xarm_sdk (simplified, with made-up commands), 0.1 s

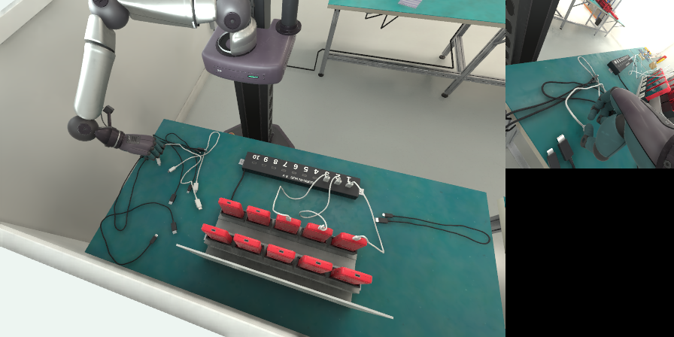R 434 -217 33, -1 9 -100, -38 92 9, 1, tips 17 34 106, 19 56 108, 7 44 74, -10 40 66, -21 39 60. Base. Camera 738 291 754, -42 -18 -89, -29 96 -6
arm.set_servo_cartesian([434.3, -216.9, 32.5, 175.0, 1.2, -158.0])
arm.set_gripper_position(11)
arm.move_thumb(17.1, 33.8, 106.3)
arm.move_index(18.5, 56.2, 107.8)
arm.move_middle(6.6, 43.8, 74.4)
arm.move_ring(-10.1, 40.2, 66.3)
arm.move_little(-21.3, 38.9, 59.8)
base.move(0.0, 0.0, 0.0)

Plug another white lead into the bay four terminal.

arm.set_servo_cartesian([430.4, -219.3, 20.7, 175.0, 1.2, -157.8])
arm.set_gripper_position(0)
arm.move_thumb(18.1, 36.7, 106.3)
arm.move_index(19.5, 51.2, 107.8)
arm.move_middle(6.6, 43.8, 74.6)
arm.move_ring(-10.1, 40.2, 66.4)
arm.move_little(-20.6, 38.8, 59.5)
base.move(-0.2, 0.2, 0.0)
